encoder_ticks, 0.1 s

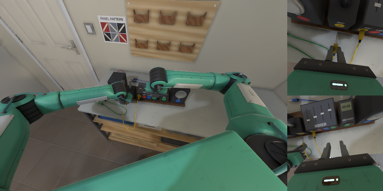R joints 73 47 -75 129 -120 104 101, 502 -206 185, 34 -16 -93, -42 -91 0, 31. L joints 79 19 -98 98 -119 69 60, 593 -25 64, 30 -14 -94, -43 -90 0, 14. Torso joints 646. Base. Camera 131 -23 635, 64 -18 -75, -28 -96 0
2877,2583,1190,3519,686,3230,3196,31,2950,2264,929,3161,693,2837,2726,14,646,0,0,2048

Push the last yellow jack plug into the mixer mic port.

2877,2583,1190,3519,686,3230,3196,31,2949,2256,935,3140,694,2830,2720,0,646,0,0,2048
